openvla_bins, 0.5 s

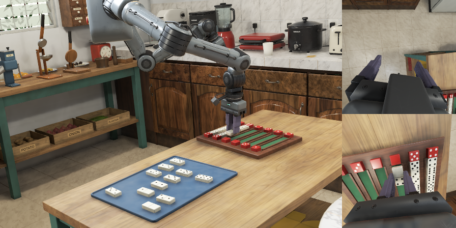R 248 59 1780, 2 94 34, -63 -25 74, 26. L 279 -287 2365, 47 80 37, 48 12 -87, 94. Base. Camera 1434, -8 -96 -27

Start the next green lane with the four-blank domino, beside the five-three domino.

129 131 130 129 128 129 0 128 128 128 128 128 128 255 128 128 128
